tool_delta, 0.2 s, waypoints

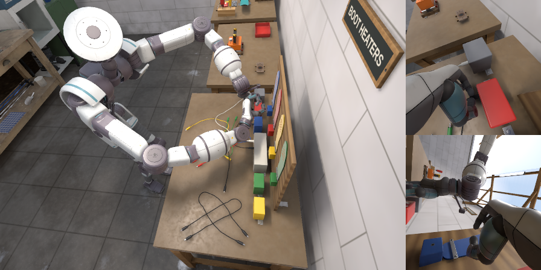R 237 874 908, 89 6 46, -35 -56 75, 10, tips 24 36 133, 26 80 136, 9 55 93. L 195 1098 1062, 17 89 -42, -6 -41 -91, 0, tips 22 -46 133, 27 -71 136, 9 -56 79. Base. Camera 1127, -9 78 62, 99 11 0

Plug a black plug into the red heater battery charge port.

R501498502500500500499t500500500i500500500m500500500 L507500502t506474483i506526482m500500500 B500500500
